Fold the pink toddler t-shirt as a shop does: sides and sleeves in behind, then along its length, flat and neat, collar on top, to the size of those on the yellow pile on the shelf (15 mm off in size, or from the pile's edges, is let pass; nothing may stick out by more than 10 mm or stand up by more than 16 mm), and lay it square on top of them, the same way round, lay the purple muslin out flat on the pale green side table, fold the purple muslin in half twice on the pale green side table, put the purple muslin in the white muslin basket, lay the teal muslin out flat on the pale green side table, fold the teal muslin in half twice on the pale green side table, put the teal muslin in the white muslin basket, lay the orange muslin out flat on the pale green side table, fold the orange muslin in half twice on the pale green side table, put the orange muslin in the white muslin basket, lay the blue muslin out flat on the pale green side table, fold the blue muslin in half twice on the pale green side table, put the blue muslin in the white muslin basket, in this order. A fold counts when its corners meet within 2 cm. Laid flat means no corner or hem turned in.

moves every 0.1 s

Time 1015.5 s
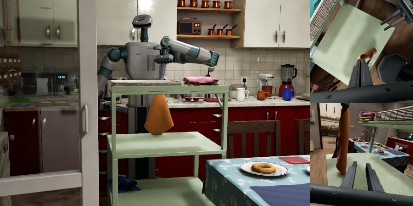C507 R456581820593517469468500405028e372582923 L510531831487596476422505562002e598494864

R502501505 L502478490503482505500
R502502505 L502486493502481505500
R503503505 L502492495502481505500
R503503505 L502495496502481505500
R503502505500501500500 L502495496502481505500
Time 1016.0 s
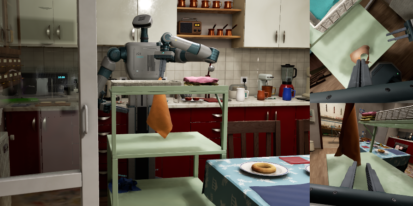C507 R456583822593517469468500405028e372582925 L511527828487596476408497540002e598489864

R503502505 L502495496502481504500
R503502505 L501495496502481504500
R503502505500501500500 L501495496502481504500
R503502505 L501495496502481505500
R503502505500501500500 L502495496502481505500
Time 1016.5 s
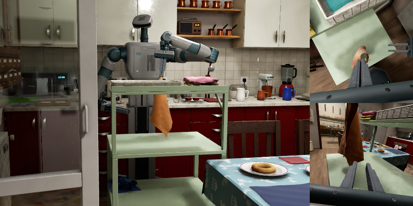C507 R457584823593517468467500406028e373583927 L511525826487596475401491514002e597488863

R503502505 L502495496502481505500
R503503505500501500500 L502495496502481505500
R503503505 L501495496502481505500
R503503505500501500500 L501496496502481505500
R503502505 L502497497502481505500
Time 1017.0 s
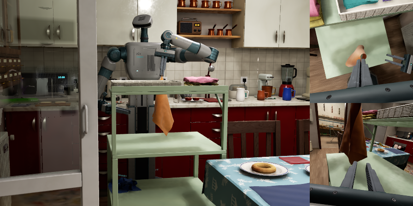C507 R458585825593517466466500406028e374583929 L512523824487596475402484487002e596488863

R503501505500501500500 L502499498501481505500
R504501505 L502500499501481505500
R504501506500501500500 L502501499502481505500
R504501506 L502501499502481505500
R504501506500501500500 L502501499502480505500
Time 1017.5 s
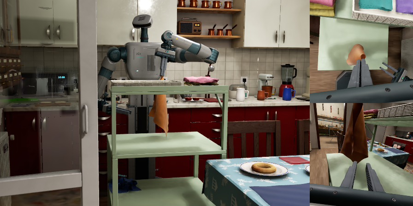C507 R460586827592517465465500406028e375584932 L512524822487596474410478461002e597489863

R504501505 L502501500502481505500
R504502505500501500500 L502501500502481505500
R504502505 L502501500502481505500
R504502505500501500500 L502501499502481505500e502502501
R504501505 L502501499502481505500e503494502
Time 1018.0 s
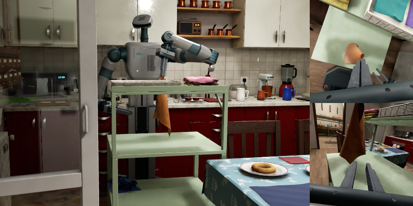C507 R461587828592517464464500407028e376584934 L513525822488596474426473439002e597490863

R504501505500501500500 L502500499502481505500e506487503
R504501506 L502500500502481506500
R504502506500501500500 L502501500502482506500
L502500500501487504500
hold
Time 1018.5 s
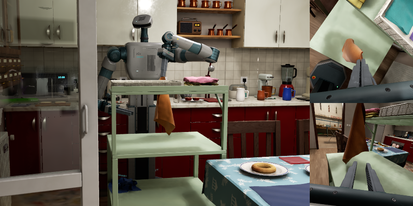C507 R463588830591518463462501407028e377584936 L514525821487595473444471422002e598488864

R501499501
L500499502500499500500
hold
hold
hold
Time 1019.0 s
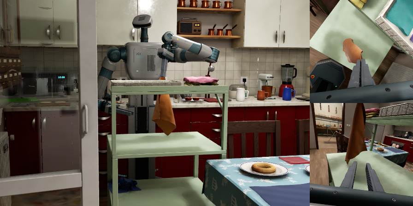C507 R463588830591517463462501407028e377585936 L514525821488595473445471422002e598488864

hold
hold
hold
L500499502
hold
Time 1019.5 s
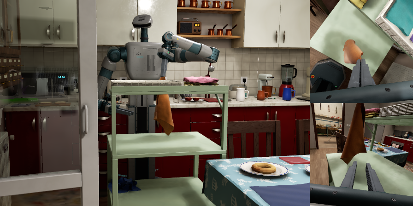C507 R463588830591517463462501407028e377585936 L514525821488595473445471422002e598488864

hold
hold
hold
hold
hold
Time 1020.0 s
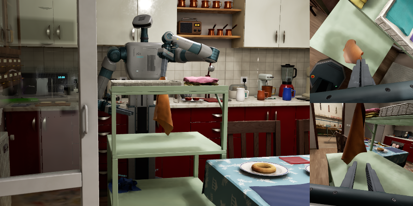C507 R463588830591517463462501407028e377585936 L513525821488595473445471422002e598488864

hold
hold
hold
hold
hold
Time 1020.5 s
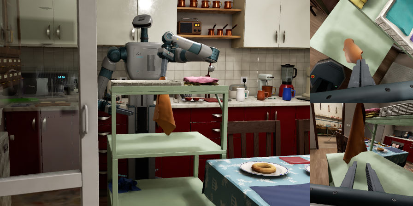C507 R463588830591517463462501407028e377585936 L513525821488595473445471422002e598488864

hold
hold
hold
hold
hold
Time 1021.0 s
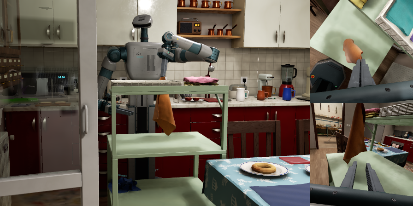C507 R463588830591517463462501407028e377585936 L513525821488595473445471422002e598488864

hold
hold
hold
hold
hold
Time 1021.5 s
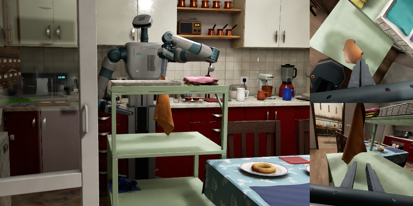C507 R463588830591517463462501407028e377585936 L513525821488595473445471422002e598488864

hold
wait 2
R501499500499499500500 L501499501500505500500
R502498498499497500500 L501498500500511500500
R503498497499495500500 L502498499500515500500
R504498496500495500500 L502498498500517501500
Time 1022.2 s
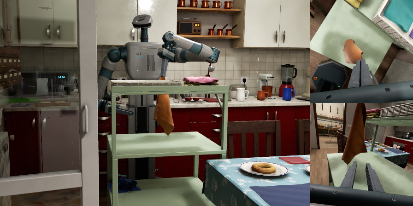C507 R463588829592517465465500406028e377585934 L514525821486596474438471427002e599488865

R504499496500495500500 L502498498500518501500
R504499496500495500500 L501498499500518500500
R503499496499495500500 L501498499499518500500
R503499496500495500500 L501498499499517500500
R503498496500495500500 L501498499500517500500
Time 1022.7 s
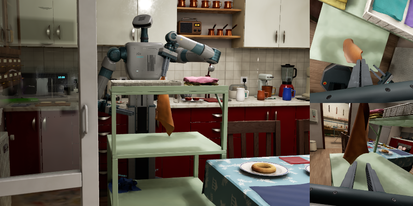C507 R465588827594517472471500404028e376584928 L514525820479595478422471444002e601490866

R504498496500494500500 L501498499500518500500e503501502
R504498496499495500500 L501498498500518500500
R504498496499495499500 L502498498500518500500
R503499496500495499500 L502498499499518500500
R504498496500495499500 L502498499499518500500
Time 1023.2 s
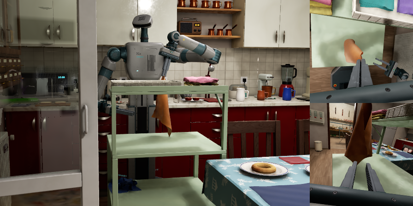C507 R466587825596516479478500402028e377584921 L515524819475595484411471465002e602490866

R504499497500494500500 L501499499499518500500
R506499497499495500500 L501499498500517500500
R506500498500495501500 L501499499500517500500
R506499498500495500500 L501498499500518500500
R506499498500494500500 L501498499500518500500
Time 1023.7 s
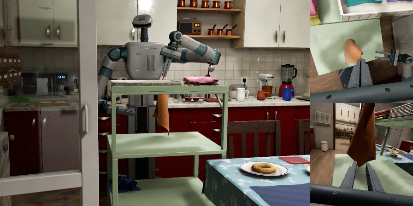C507 R468587824598516486486500401028e377584915 L515524818472595491405471488002e601491866

R506500499500494500500 L501498499500518500500
R506499498500495500500 L501499498500518500500
R506500498500495501500 L501499498499518500500
R506499498500495500500 L501499499499518500500
R507499499500494500500 L501498499499517500500
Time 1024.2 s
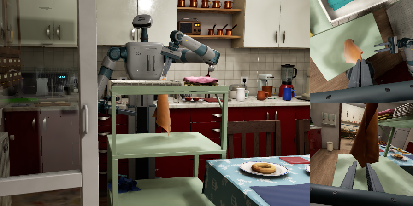C507 R470587822598516493493500400028e378583908 L515524816470595498405471512002e599492865

R507499499500495500500 L501499499500517500500
R507499498499495500500 L501499499500517500500
R506500498500495501500 L501499499500518500500
R506500498500495500500 L501499499500517500500
R504499499500496500500 L501498500500512500500
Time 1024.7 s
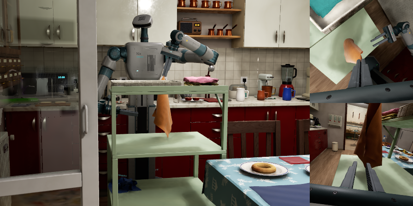C507 R473588821599516501501500400028e380582902 L516524815470595506411470535002e596492862

hold
hold
L500499501
hold
hold
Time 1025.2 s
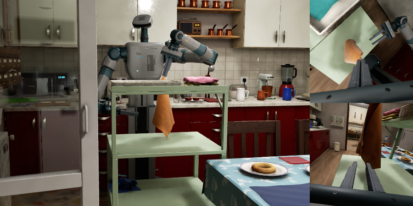C507 R473588821599516503503500400028e381582900 L516523815471595507413470540002e595491862

hold
hold
hold
hold
hold
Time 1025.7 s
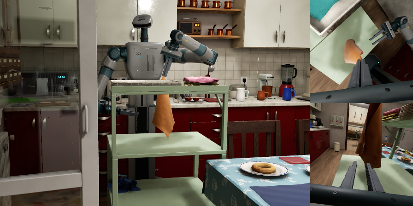C507 R473588821599516503503500400028e381582900 L516524815471595507413470540002e595492862

hold
L501499502500501500500
hold
hold
hold
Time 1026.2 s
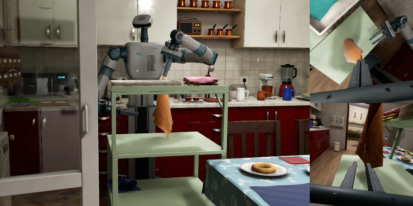C507 R473588821599516503503500400028e381582900 L516524815471595508413470540002e595492862

hold
L500499501
hold
hold
hold
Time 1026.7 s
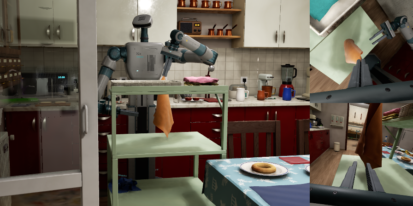C507 R473588821599516503503500400028e381582900 L516524815471595508413470540002e594492862

hold
hold
hold
hold
hold
hold
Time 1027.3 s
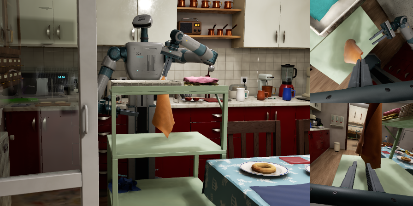C507 R473588821599516503503500400028e381582900 L516524815471595508413470540002e594491862

hold
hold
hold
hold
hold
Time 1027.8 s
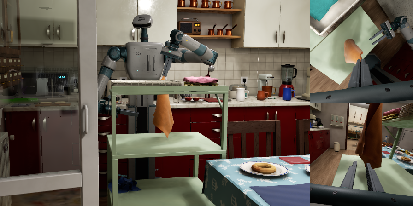C507 R473588821599516503503500400028e381582900 L516524815471595508413470540002e594491862

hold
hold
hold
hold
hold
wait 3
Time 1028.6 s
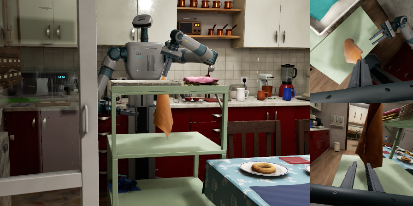C507 R473588821599516503503500400028e381582900 L516524815471595508413470540002e594491862

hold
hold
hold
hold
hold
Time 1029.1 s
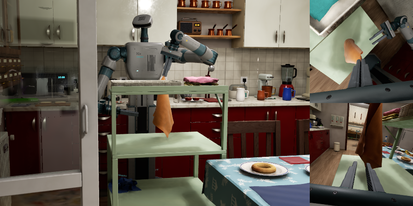C507 R473588821599516503503500400028e381582900 L516524815471595508413470540002e594491862

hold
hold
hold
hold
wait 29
R511500501500499500496
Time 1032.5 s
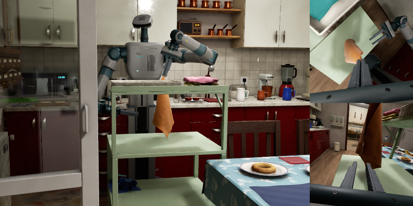C507 R473588821599516503503500400028e381582900 L516524815471595508413470540002e594491862

R521500501500498499500
R531501502500497498500e525505488
R533501501500496498500e527505487
R534500501500496498500
R534500502500496498500
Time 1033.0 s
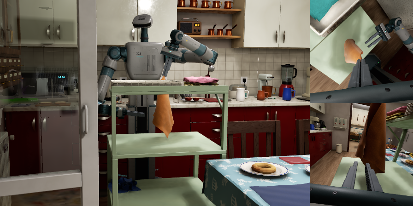C507 R485588821599513507508500400024e389584897 L516524815471595508413470540002e594491862

R533500502500496498500
R532501502500496498500
R523500501
hold
hold
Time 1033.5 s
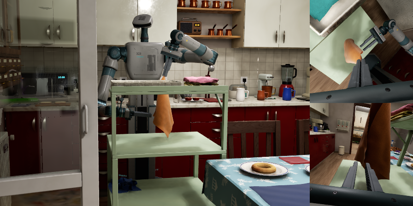C507 R495589821599511512512500401024e396584893 L516524815471595508413470540002e594491862

R500499501500500500500
hold
hold
R505500501
R510500502
R515500503
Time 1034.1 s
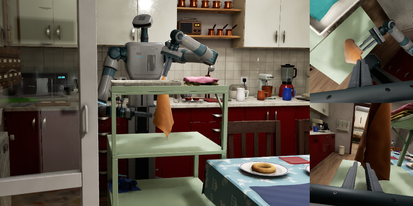C507 R497589821599511512512500401024e397584892 L516524815471595508413470540002e594491862

R516500503
R516500502
R515501502
R510500502
hold
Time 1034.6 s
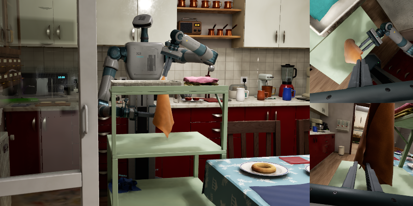C507 R502589822599511512512500401024e401585892 L516524815471595508413470540002e594491862

hold
hold
R501499501501500499492
hold
R502500501501500499492
R501499501500500500493
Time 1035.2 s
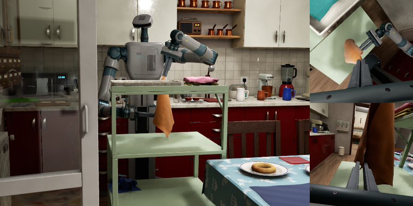C507 R503589822599510512512501401012e401585892 L516524815471595508413470540002e594491862

R500499501500500500495
R500499501500500500497
R500499501500500500497
hold
R500499501
hold
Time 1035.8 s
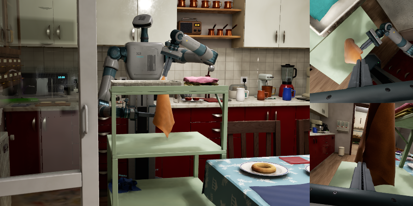C507 R503589822599510512512501401002e402585892 L516524815471595508413470540002e594491862

hold
R497497500499500502500 L500499502500494500500
R494495499499500505500 L501500502501488499500
R492493498499500507500 L501500503501483499500
R491493498499500508500 L501500503501482499500
R491493498499500508500 L501500503501482500500
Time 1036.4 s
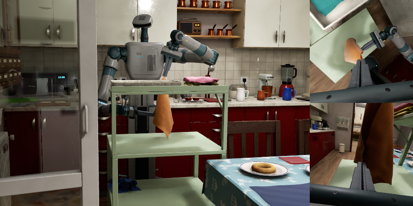C507 R501588821598516511512501401002e398584890 L516524816471596504408471526002e596491863

R491493498498500508500 L502500502501482500500e508497505
R491492497498500508500 L502500502502482500500
R491493497498500509500 L502500502502482499500
R491492498499500508500e492493489 L501500503502481499500
R491493498499500509500 L501500503501481499500
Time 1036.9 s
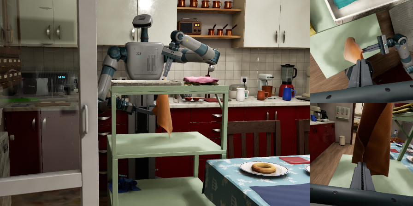C507 R497586820595528511511500401002e393581886 L517524816471596499404471502002e599490865

R491493498499500508500 L501500503501481499500
R490492497499500509500 L502500503501482500500
R488491497499500510500 L502501503501481501500
R484489496499500511500 L502502503501481503500
R482487495498500511500 L502502503501480505500
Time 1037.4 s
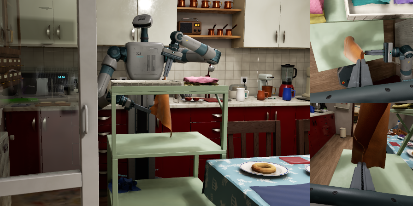C507 R493582818591540510511500401002e388577881 L517525817472596493407471476002e601490866

R481487495498500512500 L503503502500480506500
R481487495498500512500 L503503502500480506500
R481487495499500513500 L503503503500480506500
R481487495499500512500 L503503503500480506500
R481486495499499512500 L503503503500480506500
